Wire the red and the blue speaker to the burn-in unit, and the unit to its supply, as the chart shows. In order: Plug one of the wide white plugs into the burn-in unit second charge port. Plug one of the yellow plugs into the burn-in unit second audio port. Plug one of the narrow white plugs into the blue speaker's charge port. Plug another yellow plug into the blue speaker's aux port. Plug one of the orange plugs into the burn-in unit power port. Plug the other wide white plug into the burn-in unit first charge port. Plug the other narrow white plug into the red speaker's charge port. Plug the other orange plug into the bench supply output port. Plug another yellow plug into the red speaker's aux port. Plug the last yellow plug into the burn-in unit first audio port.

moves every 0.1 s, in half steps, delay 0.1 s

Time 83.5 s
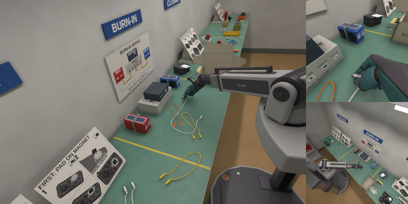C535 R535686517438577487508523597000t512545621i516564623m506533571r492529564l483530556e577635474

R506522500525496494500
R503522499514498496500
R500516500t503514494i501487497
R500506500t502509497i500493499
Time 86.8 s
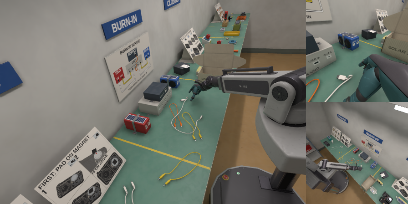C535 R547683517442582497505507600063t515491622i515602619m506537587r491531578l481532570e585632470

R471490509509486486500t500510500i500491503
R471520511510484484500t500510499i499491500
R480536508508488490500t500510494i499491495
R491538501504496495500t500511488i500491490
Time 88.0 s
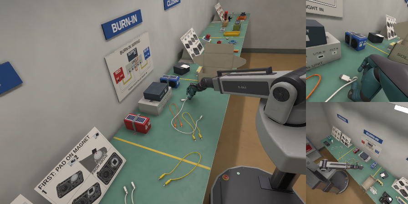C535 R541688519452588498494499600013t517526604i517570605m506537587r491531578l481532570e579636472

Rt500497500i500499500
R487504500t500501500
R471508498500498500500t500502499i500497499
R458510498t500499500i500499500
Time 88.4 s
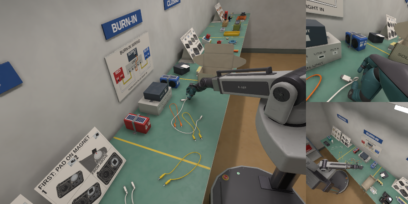C535 R539688519452588497494500600011t517527604i517568605m506537587r491531578l481532570e577636472

R452510498t500501500i500501500
R456514498i500501501
R465518497
R480520497498500499500
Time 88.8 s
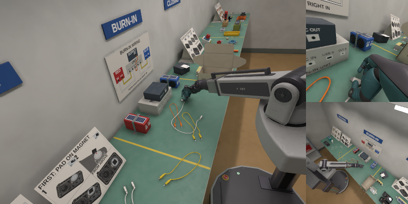C535 R530691519452588497493499600010t517528604i518568605m506537587r491531578l481532570e570639473

R492524499
R500522500
R504518501
R508512501
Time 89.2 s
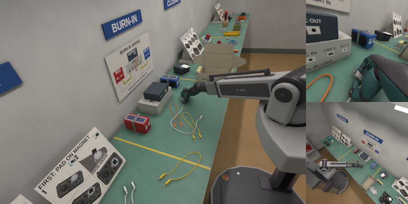C535 R530696519452588496493500600010t517528604i518568606m506537587r491531577l481532570e569642473

R510506501r500501501
R512504502
R512504502t499500500
R510504501m500500501
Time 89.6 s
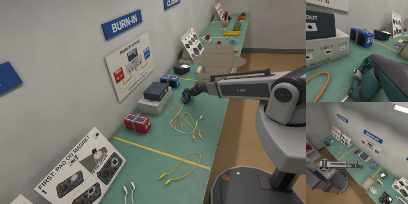C535 R532696519452588497493500600010t518527604i518568605m506537586r491531578l481532570e571643473

Ri499501500
hold
hold
Rt498500500
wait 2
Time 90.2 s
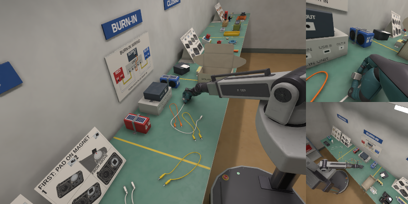C535 R533696519452588496493500600010t518527604i518567605m506537587r491532578l481532570e572643473

Rr500499499
R499506502t499502500i500499500
Rt499505500i500496500
R500504500
R498504499t499500499i501496500
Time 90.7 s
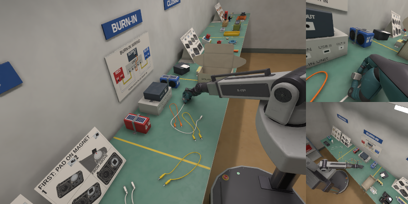C535 R533696519452588496493500600007t519528605i518565605m506536587r491531578l481532570e572643473

Ri501496500
Ri501496500
Ri500496499
Ri500495499
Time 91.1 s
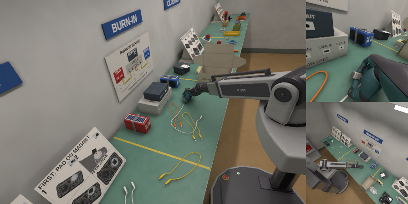C535 R533696519452588496493501600006t519528603i519561604m506536587r491531578l481532570e572643473

hold
Rt499503500i501497499m500500499
R498506499t500510497i502492495m500498496r500499497l501500497
Rt500517494i503487491m500498496r500499496l502499496
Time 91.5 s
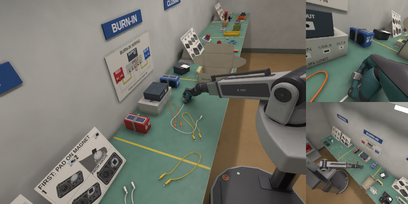C535 R533697519452588496493501600003t519528604i519557604m507536586r491531578l481532570e572643473

R497504503502500501500t500518492i503487490m500498496r500499496
Rt500517493i502489493m500498496r500499496l502500496
R499504504t500515494m500499496r500499496l502500496
R499504502t500515493i502492496m500499496r500499496l501500496
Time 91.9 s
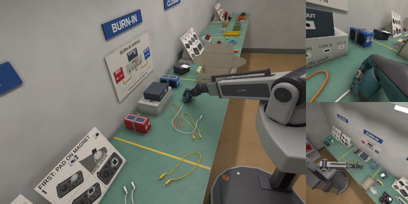C535 R533697519452588497493500600000t520538603i521547599m507534579r491529573l483531564e572644473

Rt500516491i502491493m500499496r500499496l501499496
R499506502t500516490i503489492m500499496r500499496l501500496
Rt500516490m500499496r500499496
Rm500499496r500500496l500500498
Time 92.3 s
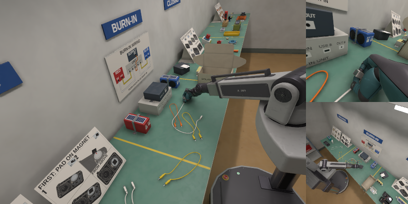C535 R533697519452588497493500600000t520539603i521548600m507533575r492528568l484531559e572644473

Rm500499496r500500496l500500498
R497502501i503489491m500500496
Rr500500497
R499502502
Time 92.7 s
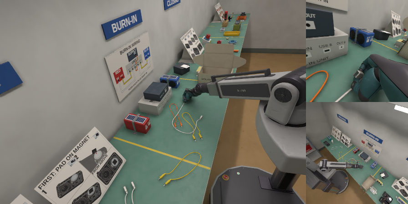C535 R533697519452588497493500600000t520542602i521548601m507532571r492528565l483531557e572644473

Rr500501498
Rr500501498
hold
Ri503488489
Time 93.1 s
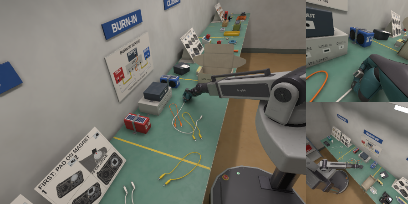C535 R533697519452588497493500600000t519541603i520549601m507533570r492529564l483531556e572644473

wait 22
R498500499
Ri503488490l500500501
Rt500509496i501495495m500500503r500500502l500500502
Rt498496499i499509501m500502510r499501507l500501509
Rt497489501i497519504m500502511r499502512l500501512
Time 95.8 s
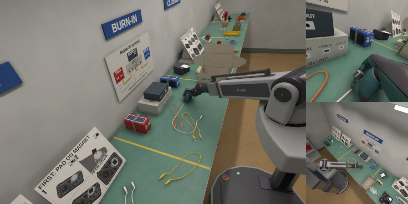C535 R533697519452588497493500600000t519541603i521549601m507533572r492529566l483531557e572643473

Rt497485502i497519504l499501510
Rt499484503i498512503m500502505r500502506
Rt499486502m500501504
Rt499488502m500501503l500501503
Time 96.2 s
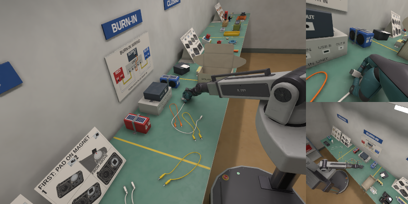C535 R533696519452588497493500600005t518532602i518567605m507535581r491531577l482531568e572643473

Rt499490502i499502501m499501503
Rt499493501m499501503
hold
Rt498497500
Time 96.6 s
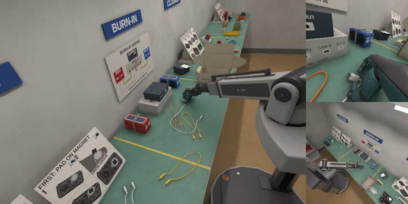C535 R533696519452588497493500600014t518523605i518568605m506536586r492532578l482532570e572643473

hold
R497502497t498498500
R497492497t498499499i499502501
R498482499501500498500t499500500
